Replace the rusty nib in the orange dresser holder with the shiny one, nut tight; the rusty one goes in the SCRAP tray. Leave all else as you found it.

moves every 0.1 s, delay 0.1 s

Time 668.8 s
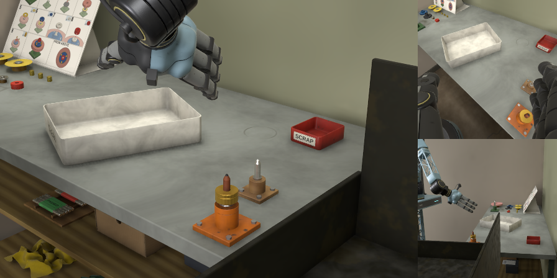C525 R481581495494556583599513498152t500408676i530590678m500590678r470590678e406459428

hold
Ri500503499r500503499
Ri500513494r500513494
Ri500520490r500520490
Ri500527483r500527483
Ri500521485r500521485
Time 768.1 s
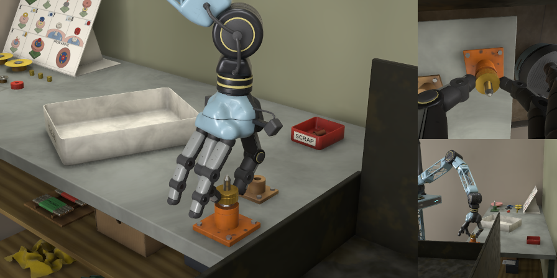C525 R509634491493600495416492447034t500471676i530598675m500528678r470595676e420499501

R500500499500519501500
hold
R500500500500501500500
hold
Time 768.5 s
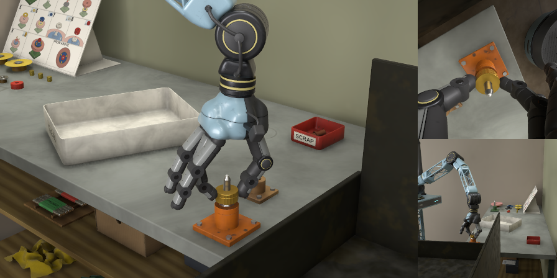C525 R509634491492600497405491469034t500471676i530598675m500528678r470595676e420500502

hold
Rt500515495m500478492
R500500500500499500500t500506498m500490497
R500500500500498500500t500499500m500500501
R499500500500498500500m500501500
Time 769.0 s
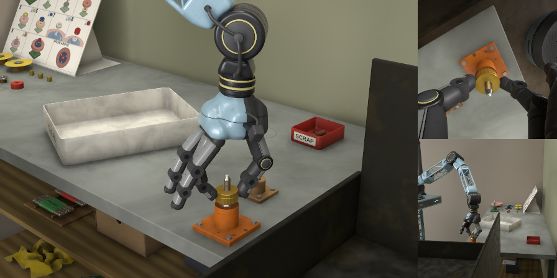C525 R509634491492600497405492468035t500470676i530598675m500529678r470595676e420500502

R499501500500496501500t500499500
R500501500500491501500m500500499
R500501500500478500500t500498500m500502500
R499500500500465500500t500494500i500506497m500505500r500507497
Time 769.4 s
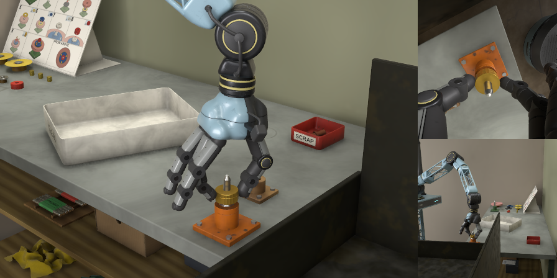C525 R509635491492600497409491459039t500468676i530598675m500531678r470595676e420499501

R499499500500455500500t500493500i500515491m500506500r500518490
R500499500500449500500t500495500i500515491m500503500r500520489
R500499500500447500500t500499500i500513491r500516489
R499499500500446500500i500510492r500512490
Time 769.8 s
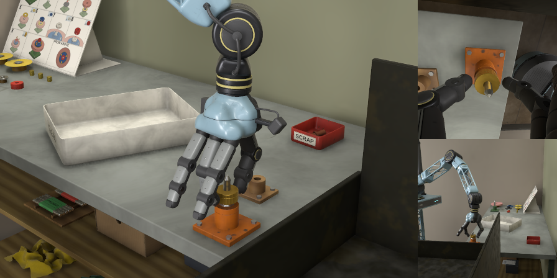C525 R509635490496600492452491413050t500462676i530613667m500536678r470613666e421494496

R499499501500446500500i500505496r500509493
R499500500500447500500i500506495
R499500500500447500500r500503498
R499500499500447500500i500505496r500501499
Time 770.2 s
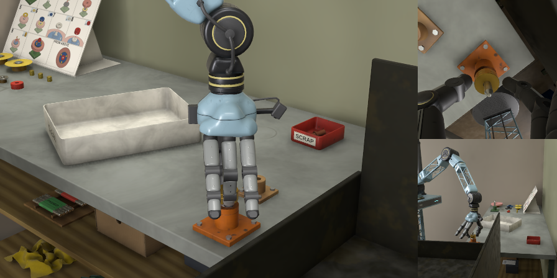C525 R509634490503600491525491404050t500463676i530618663m500536678r470624658e421488488

R500499499501447500500i500505496
R499499499501448501500i500505496
R500500499501449501500i500503497r500502498
R499500500500449500500r500503497
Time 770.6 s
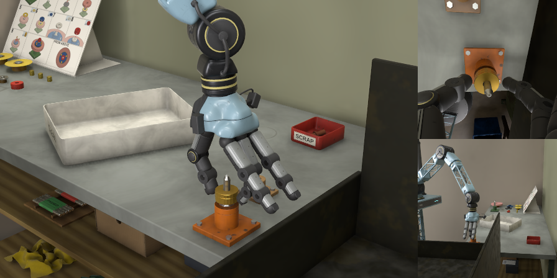C525 R509634490508600495584491447050t500463676i530623659m500535678r470622659e424484475

R499500499500449500500i500502498
R500499499501449500500
R500500498501449501500
R500500499501449501500
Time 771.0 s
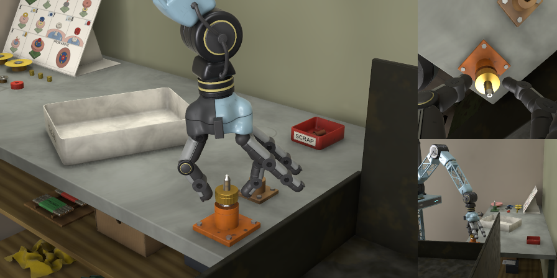C525 R509634490509600501598491517050t500463676i530624657m500535678r470622659e428482460

R500500500501449500500e513506457
R501500499501450500500
R501500498501450500500
R501500499501449501500
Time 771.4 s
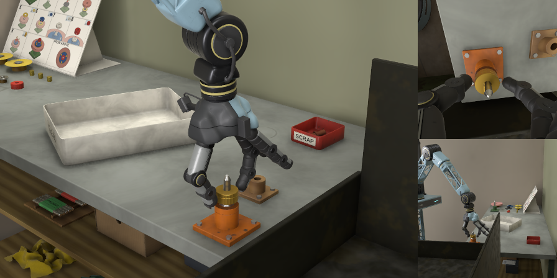C525 R509634490506600507563491577050t500463676i530625657m500535678r470622659e433485444

R501500500500449501500
R501500500500449500500
R500500500501449500500
R501500500501449500500
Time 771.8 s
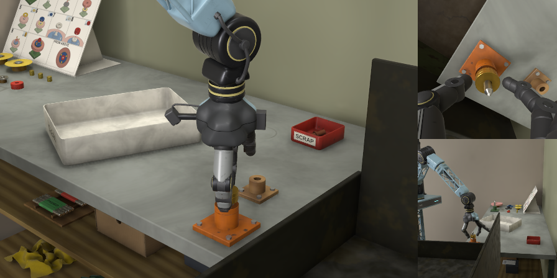C525 R509634490500600508495492600050t500463676i530625657m500535678r470622659e438491432

R501500499500449500500
R501501501500449500500
R500500501500449500500
R501500500500450500500e510520484
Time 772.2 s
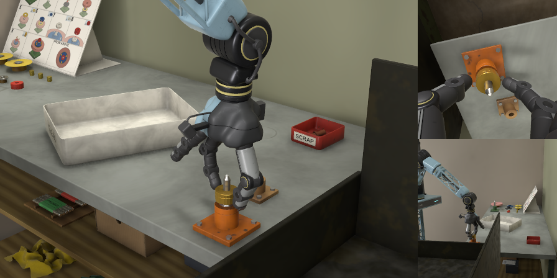C525 R509634490494600506430491571050t500463676i530625657m500535678r470622659e442499424

R501500501500449500500
R500501501500449500500
R499501502500449500500e509522486
R499500501500451500500e511533474
